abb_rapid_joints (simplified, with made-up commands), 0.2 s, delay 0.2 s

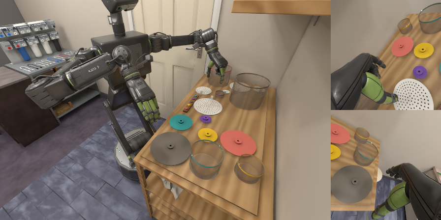R joints 88 44 -71 118 62 -94 68, 480 -141 254, 0 1 -100, 100 1 0, 96, tips 15 -12 123, 21 106 124, 4 106 125, -13 107 122, -28 104 102. L joints 85 71 -68 117 72 -78 42, 475 303 245, -1 0 -100, -100 6 1, 51, tips 15 -1 124, 15 -92 125, 6 -44 74, -10 -40 66, -22 -39 60. Torso joints 406. Base. Camera 901 -383 635, -62 48 -62, 63 77 -3
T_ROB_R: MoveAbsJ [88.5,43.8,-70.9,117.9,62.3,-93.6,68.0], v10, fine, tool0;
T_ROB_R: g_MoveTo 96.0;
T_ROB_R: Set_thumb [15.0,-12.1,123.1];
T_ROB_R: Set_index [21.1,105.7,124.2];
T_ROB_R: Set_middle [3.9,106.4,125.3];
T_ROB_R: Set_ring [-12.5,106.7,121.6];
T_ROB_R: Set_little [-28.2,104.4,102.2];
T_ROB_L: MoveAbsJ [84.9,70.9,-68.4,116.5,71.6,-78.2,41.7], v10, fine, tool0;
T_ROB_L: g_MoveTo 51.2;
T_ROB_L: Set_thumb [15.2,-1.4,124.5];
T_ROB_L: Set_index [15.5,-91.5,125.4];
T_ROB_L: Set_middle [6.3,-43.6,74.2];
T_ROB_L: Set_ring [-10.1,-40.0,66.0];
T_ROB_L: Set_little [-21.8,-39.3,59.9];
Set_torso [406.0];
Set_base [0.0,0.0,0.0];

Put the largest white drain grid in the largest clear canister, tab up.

T_ROB_R: MoveAbsJ [88.5,43.8,-70.9,117.8,62.3,-93.6,67.9], v10, fine, tool0;
T_ROB_R: Set_thumb [14.9,-12.0,123.1];
T_ROB_R: Set_index [21.1,105.6,124.3];
T_ROB_R: Set_ring [-12.6,106.7,121.6];
T_ROB_R: Set_little [-28.2,104.3,102.2];
T_ROB_L: MoveAbsJ [80.4,76.3,-68.9,114.3,78.6,-70.0,24.7], v150, fine, tool0;
T_ROB_L: g_MoveTo 22.9;
T_ROB_L: Set_thumb [15.2,-20.6,124.4];
T_ROB_L: Set_index [15.5,-70.3,125.3];
T_ROB_L: Set_middle [6.2,-43.6,74.4];
T_ROB_L: Set_ring [-10.2,-40.4,66.1];
T_ROB_L: Set_little [-21.6,-39.4,59.9];
